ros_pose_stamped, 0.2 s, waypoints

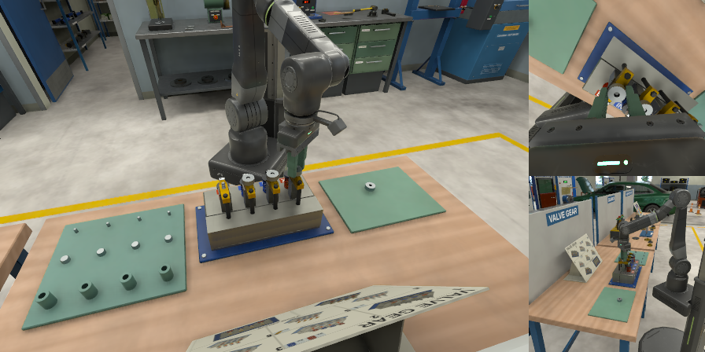R 320 281 165, 0 -1 -100, 98 -17 0, 29. Base. Camera 819 437 561, -70 -34 -63, -43 90 -1
pose: {position: {x: 0.3202, y: 0.2812, z: 0.1652}, orientation: {x: 0.766, y: 0.643, z: -0.003, w: 0.002}}
gripper: {position: 0.0289}
base: {forward: 0.0000, left: 0.0000, turn_left: 0.000}

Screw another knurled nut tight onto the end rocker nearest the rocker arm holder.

pose: {position: {x: 0.3202, y: 0.2810, z: 0.1651}, orientation: {x: 0.834, y: 0.552, z: -0.003, w: 0.002}}
gripper: {position: 0.0439}
base: {forward: 0.0001, left: -0.0001, turn_left: 0.000}
